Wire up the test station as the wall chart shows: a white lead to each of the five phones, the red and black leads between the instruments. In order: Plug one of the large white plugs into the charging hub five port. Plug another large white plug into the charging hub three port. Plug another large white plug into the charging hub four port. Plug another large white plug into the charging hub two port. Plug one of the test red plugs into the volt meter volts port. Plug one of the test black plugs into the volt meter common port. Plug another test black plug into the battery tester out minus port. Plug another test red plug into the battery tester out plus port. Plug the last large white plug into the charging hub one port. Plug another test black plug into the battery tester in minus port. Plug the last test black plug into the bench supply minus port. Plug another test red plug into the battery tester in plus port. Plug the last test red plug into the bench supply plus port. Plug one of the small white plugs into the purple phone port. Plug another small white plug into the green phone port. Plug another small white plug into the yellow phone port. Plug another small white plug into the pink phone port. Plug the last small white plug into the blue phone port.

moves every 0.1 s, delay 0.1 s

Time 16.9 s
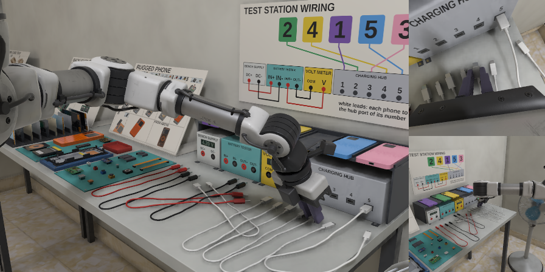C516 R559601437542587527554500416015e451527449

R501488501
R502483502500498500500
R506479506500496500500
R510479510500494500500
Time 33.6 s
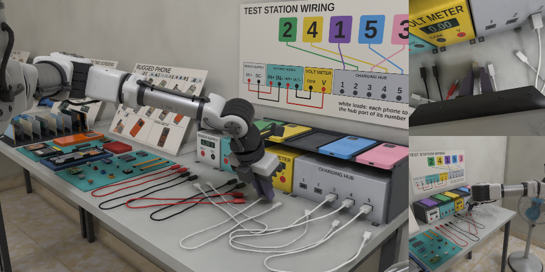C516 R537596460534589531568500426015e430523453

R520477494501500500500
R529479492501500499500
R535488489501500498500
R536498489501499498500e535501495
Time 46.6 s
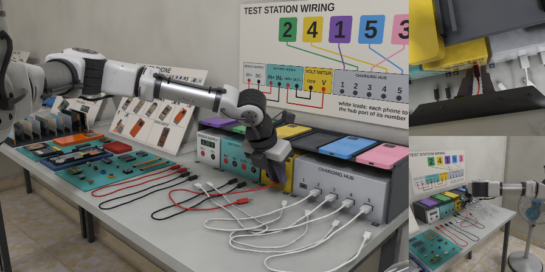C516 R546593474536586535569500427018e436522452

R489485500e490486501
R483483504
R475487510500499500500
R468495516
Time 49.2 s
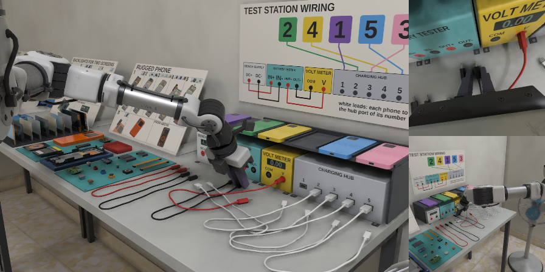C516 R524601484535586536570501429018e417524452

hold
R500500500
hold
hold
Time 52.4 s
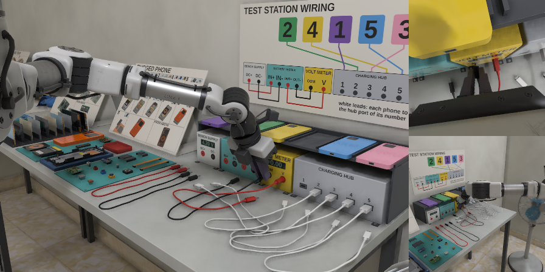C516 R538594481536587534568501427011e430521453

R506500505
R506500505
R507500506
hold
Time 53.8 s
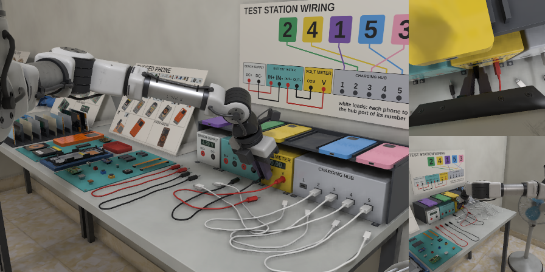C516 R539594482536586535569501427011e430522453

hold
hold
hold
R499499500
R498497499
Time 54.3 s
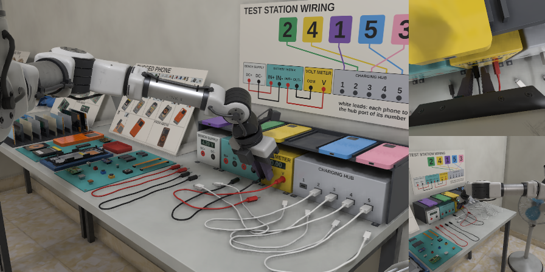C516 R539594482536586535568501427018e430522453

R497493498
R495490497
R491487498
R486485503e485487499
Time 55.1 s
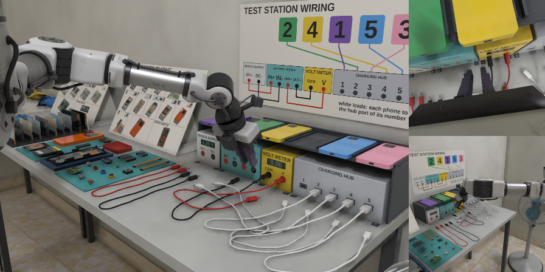C516 R526587487535587536571500429018e418517452

R481513513e488503499
R488511508500499500500
R494509503
hold
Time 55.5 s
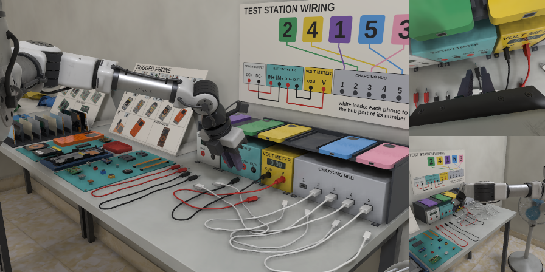C516 R520592491535587536572500430018e414519452

hold
hold
R500503501
R500508501500499500500
R500512501
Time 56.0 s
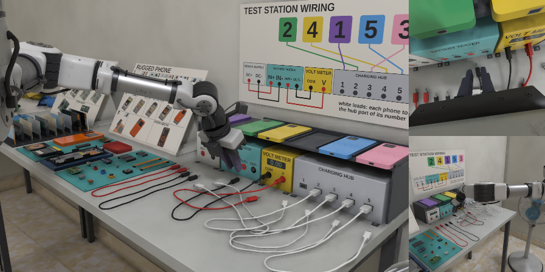C516 R520593491535587536572500430018e414520452

R500514500500499501500
R500515500
R500513500
R500509500
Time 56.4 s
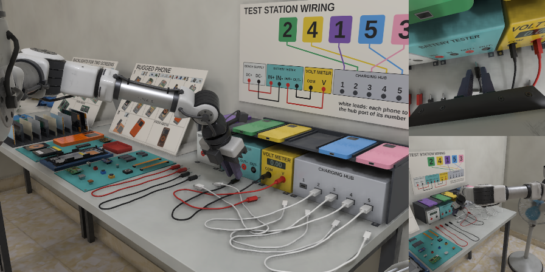C516 R520599491533587537573501431018e415524452

R500505500
hold
hold
R500500500
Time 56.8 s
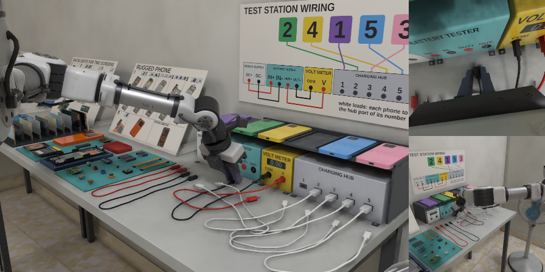C516 R520601491533587537573501431018e415524452

hold
R500500500500500500482
hold
hold
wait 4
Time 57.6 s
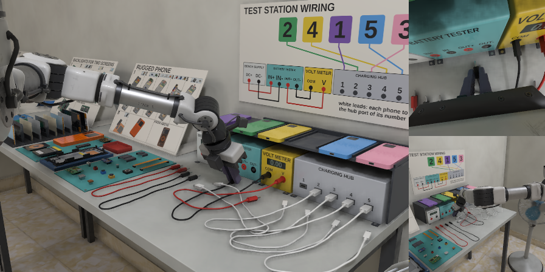C516 R520601491533587537573501431011e415524452

R500497500
R501493500e499492500
R502486499
R504481497500501500500
R508481496500502500500
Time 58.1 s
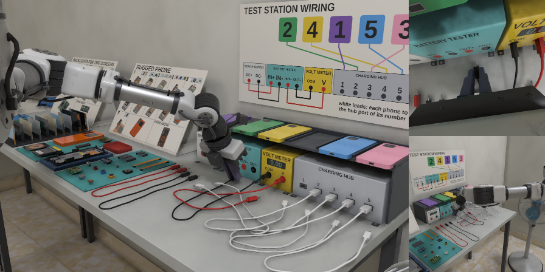C516 R521596491534587537573501431011e415521452

R512486495500503500500
R513495495500503500500
R511504496500503500500
R507507498e505501502
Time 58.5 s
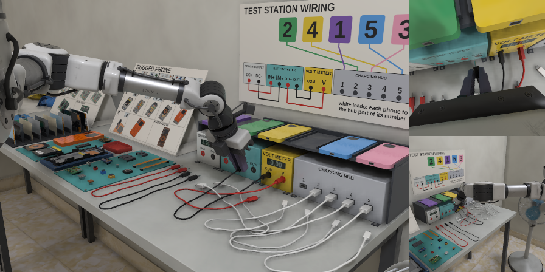C516 R526592489535587535570501428011e419520452

R503505500
R501502501
hold
hold
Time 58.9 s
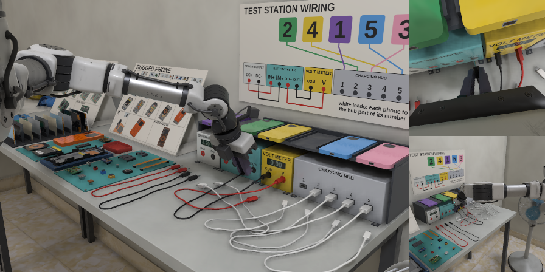C516 R527594488535587535569501428011e420520452

R500500500
hold
R501500501
R503500502499501500500
R504500503
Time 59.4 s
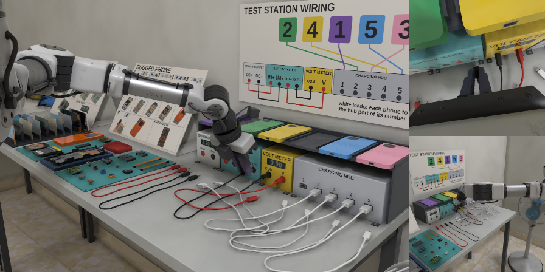C516 R528594489536587534568501427011e420521453

R504500503
R504500503
R504500503
R505500504
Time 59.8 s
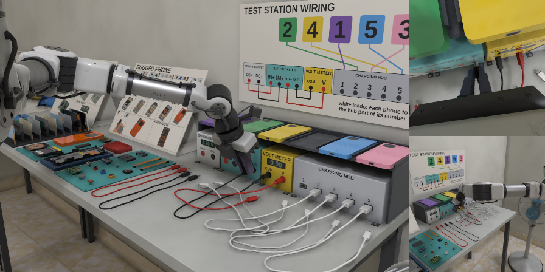C516 R529594490535587533568500427011e422521453

R505500505501500499500
R505500504
R506500505
R506500506
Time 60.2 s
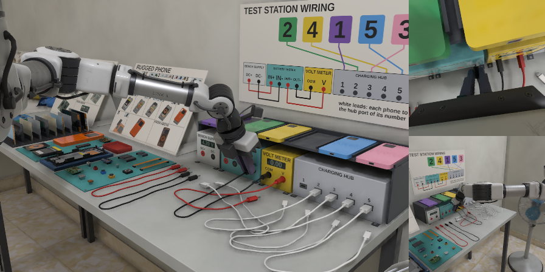C516 R530594491535588533569501427011e423522453

R507500506
hold
hold
R503500502
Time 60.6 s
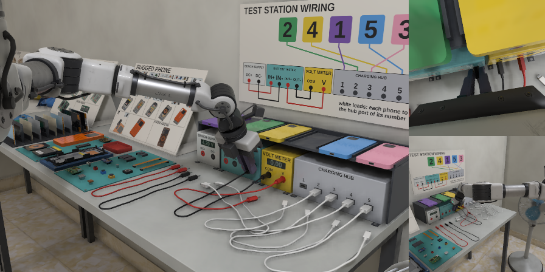C516 R530594492535588533569501427011e424522453

R502500501
R500500500
R500500499
R499500498
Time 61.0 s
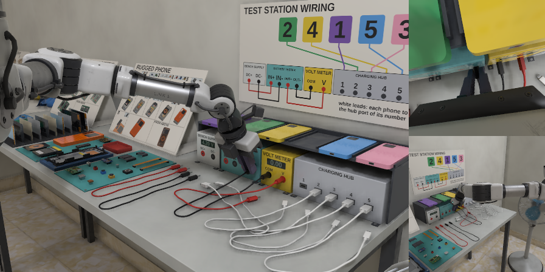C516 R530594492536587534568501427011e423522453

hold
hold
R500500500500500500500
hold
hold
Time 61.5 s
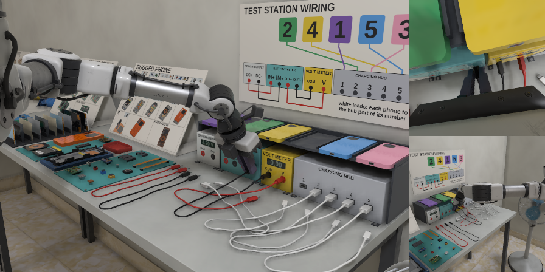C516 R530594492536587535568501427011e423522453

hold
R500500500500500500510
R500500500500500500507
hold
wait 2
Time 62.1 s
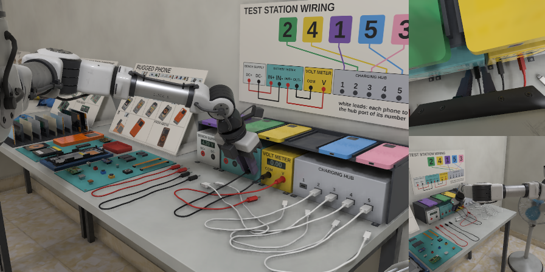C516 R531594492536587535568501427021e423522453

hold
R499499499
R498497498
R497495497499500500500
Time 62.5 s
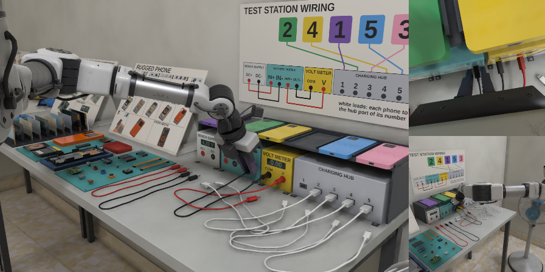C516 R530594491536587535568501427018e423522453

R496491495
R495488492500501500500
R495485485500502500500
R495485477500504499500e487487498
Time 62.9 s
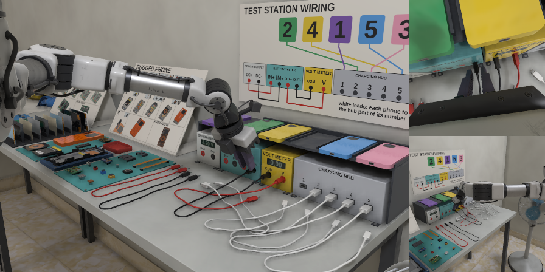C516 R528589487537587534567500426018e419519452

R495488469501506499500
R496494463501507499500
R496501461501508498500
R497508462501508498500
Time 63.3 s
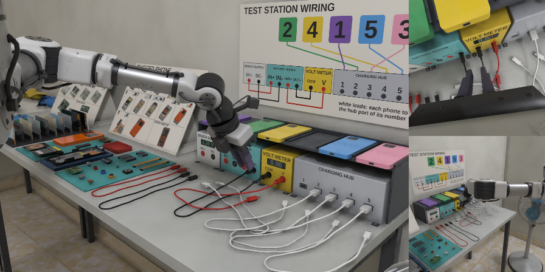C516 R526586472542585531559500420018e412517451

R497513467501507499500e493505499
R498514475501505499500e496505500
R498512485
R499509492500501500500
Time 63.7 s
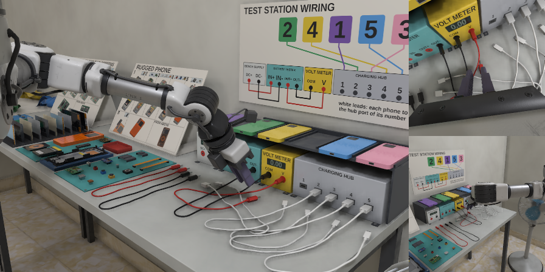C516 R525591461546584529553500415018e410519451

R500506497
hold
hold
R501502500499500501500
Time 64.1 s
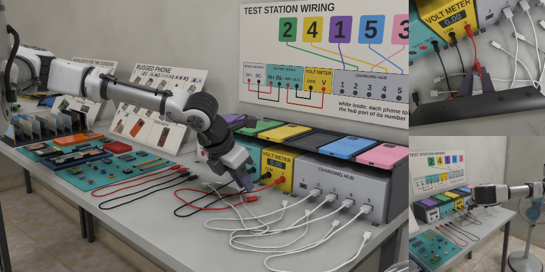C516 R525592460546584529553500415018e410520451

R503505500498499503500
R506510501498499503500
R507514502498499503500
R505515502
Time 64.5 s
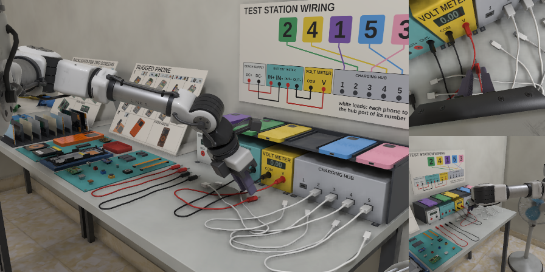C516 R527596461542587527554500416018e415522452

R504512503
R504508502
R503505502
R501503501
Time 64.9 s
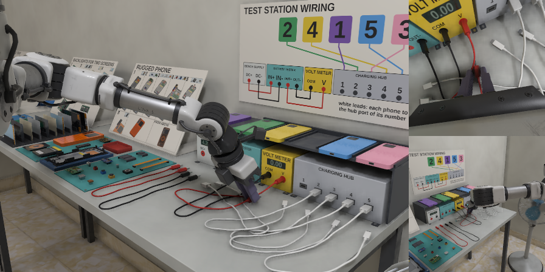C516 R529600462542587527554500416018e417525452

hold
hold
R500500500500500500482
hold
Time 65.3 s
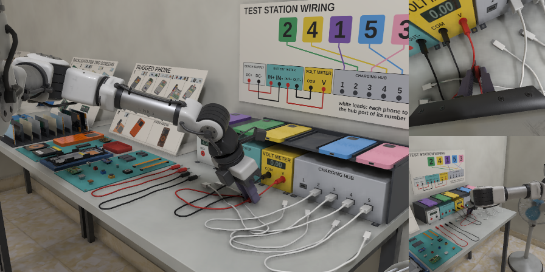C516 R529600462542587527554500416018e417525452

hold
hold
hold
hold
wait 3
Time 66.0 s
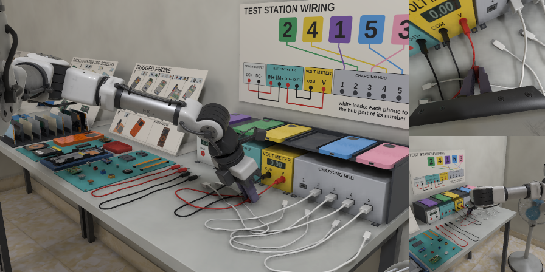C516 R529600462542587527554500416011e417525452

R499500499
R498498499
R497492498
R496486499
R494481503500499499500
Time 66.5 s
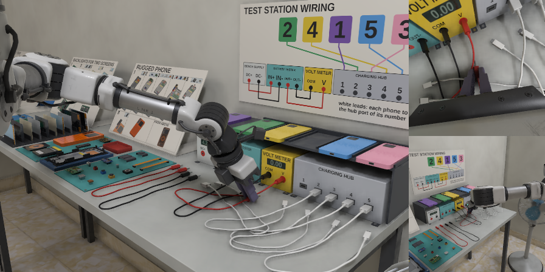C516 R527598461542587527554500416011e415523452

R493479509501498499500
R491480520501496499500
R490483530501494499500
R491489539501494499500
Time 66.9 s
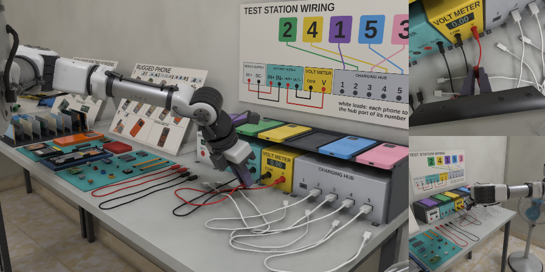C516 R524589467542586530558500419011e411519451

R492494545501493498500
R494502544501493498500e501498500
R496508541502494499500e505500502
R498511532502496499500e507505501
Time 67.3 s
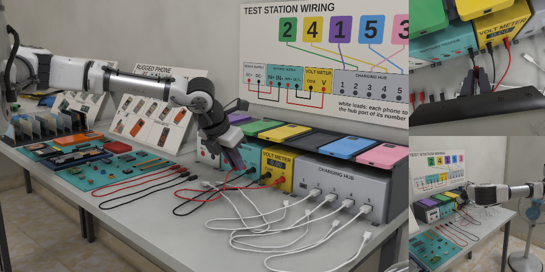C516 R521588486540585535566500425011e411520451

R499513521501497499500e506510501
R500510512
R501507505
hold
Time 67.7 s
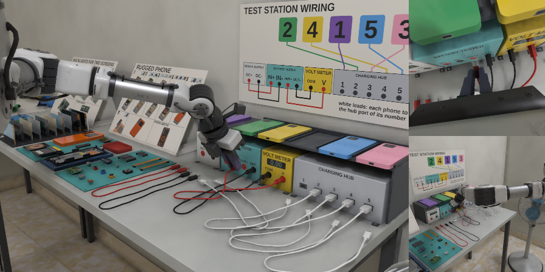C516 R521593494540584537568500427011e412523452

hold
hold
hold
R501500500
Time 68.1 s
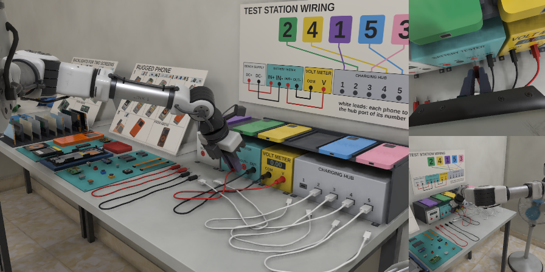C516 R521594494540584537568500427011e412523452

R502501501
R503501503
R503501504
R503500504
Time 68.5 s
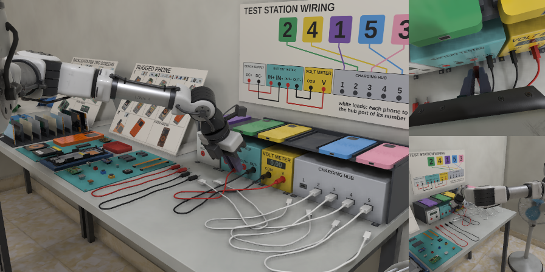C516 R522594495540584537568500427011e414523452

R504500504
R505499504
R505499504
R506499505
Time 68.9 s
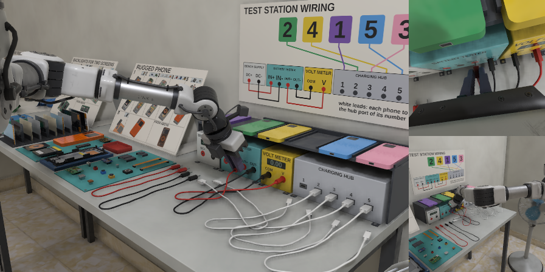C516 R523594497539584537569500427011e415524452

R506499505
R506499505
R507499506
R506499505
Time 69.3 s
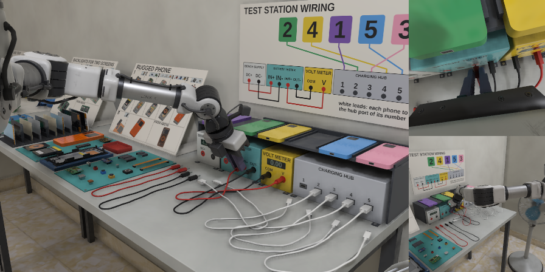C516 R524594498538585537569500427011e417524452

hold
hold
R503499502
R502499501
R501499500
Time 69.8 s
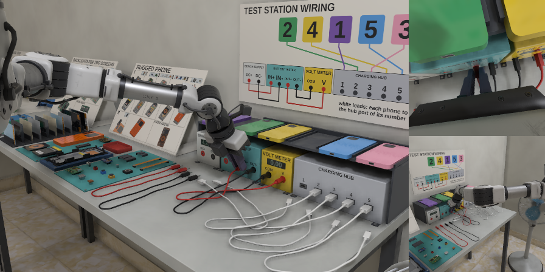C516 R525594498538585537569500427011e417524452

R500499499
hold
hold
R500499499500500500511
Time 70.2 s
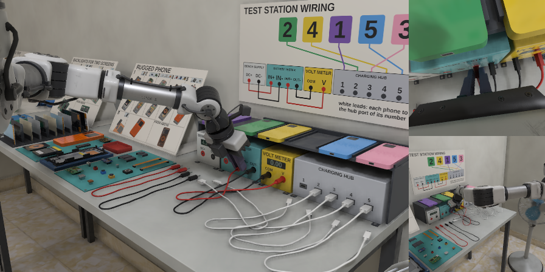C516 R525594498539584537569500427011e416524452

hold
hold
hold
hold
hold
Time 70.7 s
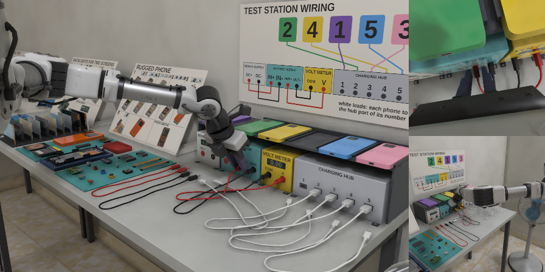C516 R524594497539584537569500427022e416524452

R499499500
R498497498
R497494497e497494500
R496491496500499500500e496490500
R493488495500496500500
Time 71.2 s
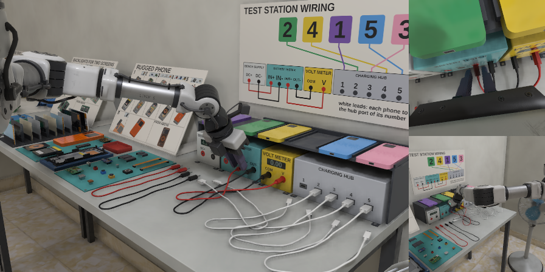C516 R523592497539584537569500427022e415522452

R491486494500493500500
R490486495500489500500
R490490496499486501500
R489494497499484501500
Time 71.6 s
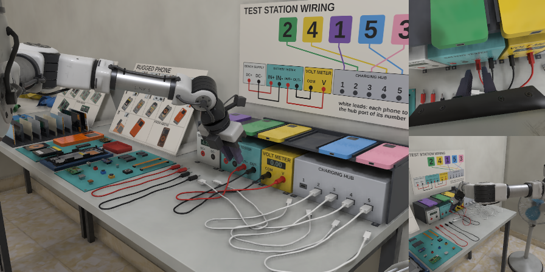C516 R519586494534584542578500437022e413518452

R489496498499482500500
R489497497499482500500e506496501
R489499497500482501500e507495501
R489501497500482501500e508496501
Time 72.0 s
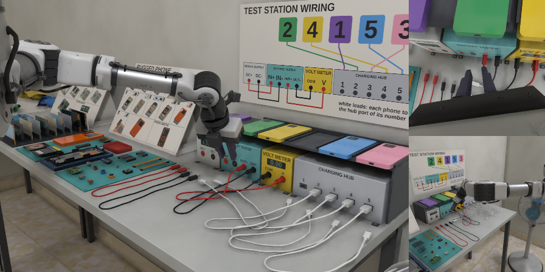C516 R515584493521585548592500460022e415517452

R489501497499482500500
R489499497499482500500
R488500497499482501500
R489500497499482501500
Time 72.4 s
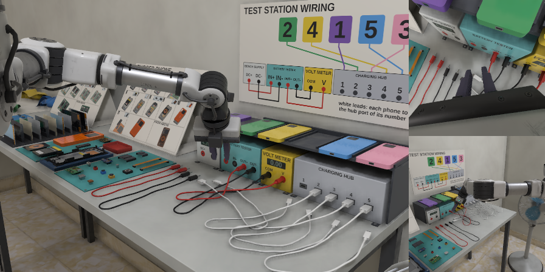C516 R510585492507585552599500486022e417517452

R489501497500482500500
R489502497500482500500e509501501
R488504498499482500500e508500500
R488507498499482500500
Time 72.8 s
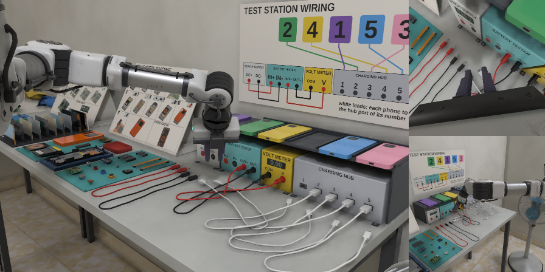C516 R505585491493586551599500514022e421518453

R489509497499482500500
R491508497500484500500
R491511497500486500500
R493510498499489500500
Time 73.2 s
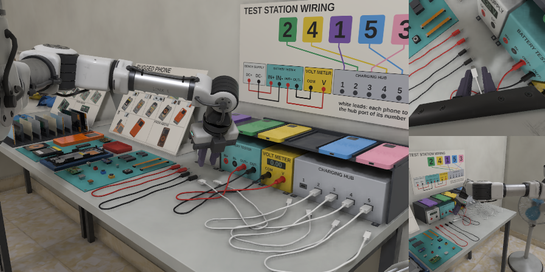C516 R500589490481586547592500538022e423522453

R495507500499493500500
R498504500500496500500
hold
R500500499
